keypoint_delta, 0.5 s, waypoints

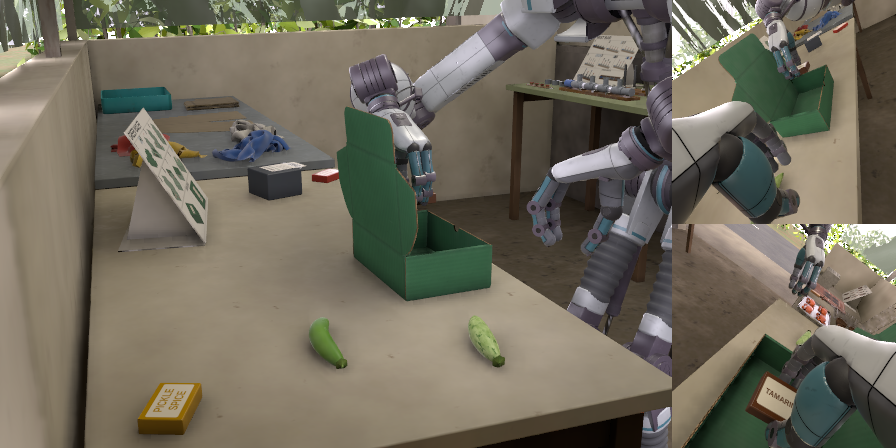R 140 356 1424, 3 100 -5, 36 -6 -93, 50, tips 22 20 153, 30 90 154, 6 91 154. L 349 347 1082, -12 99 11, 76 17 -63, 34, tips 21 -30 153, 30 -85 154, 6 -85 155. Base. Camera 1285, -1 28 96, 100 3 0

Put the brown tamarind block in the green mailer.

R525524420506500483491500509t501518497i500489498m500493498 L501500500502501498495499503t500500501m500500499 B500500500
